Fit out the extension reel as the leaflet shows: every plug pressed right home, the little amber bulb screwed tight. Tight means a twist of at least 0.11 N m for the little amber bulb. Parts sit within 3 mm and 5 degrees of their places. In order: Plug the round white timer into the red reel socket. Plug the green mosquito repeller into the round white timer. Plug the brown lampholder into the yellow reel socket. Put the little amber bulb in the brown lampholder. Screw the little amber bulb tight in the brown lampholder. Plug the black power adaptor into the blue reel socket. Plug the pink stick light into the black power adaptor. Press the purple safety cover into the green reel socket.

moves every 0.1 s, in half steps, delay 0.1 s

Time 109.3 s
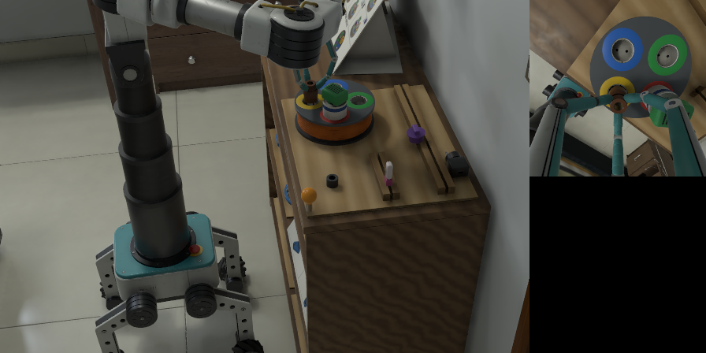C540 R522767648497600491531492405022t500485699i515509699m485510699e511686567

R497510501
R497508501
Ri476489491m522489491
R499504502t500515495i473487489m525487489
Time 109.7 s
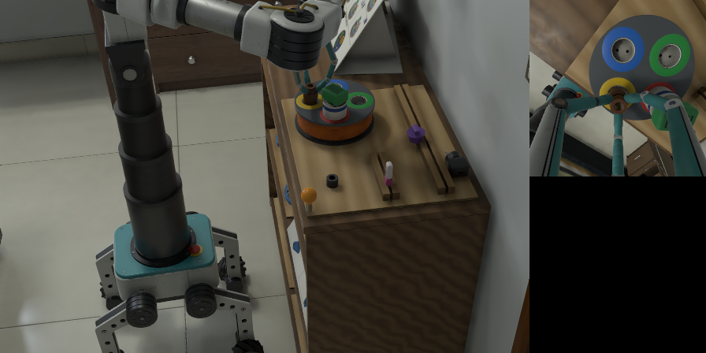C540 R522768648498600491531492405022t500485699i515509699m485510699e511687567

Rt500518494i471486487m528486488
Rt500519493i470485486m529485487
hold
Rt500518494
R497504501
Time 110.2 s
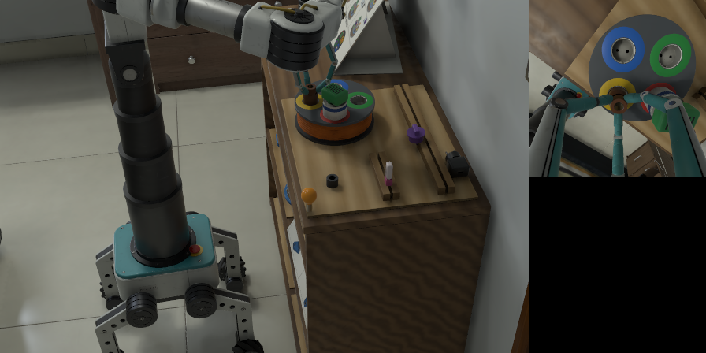C540 R522769648497600491531492405021t500485698i515509699m485510699e511687567

R497508501
R497512501
R499514502
R499516502i470486487m529486487
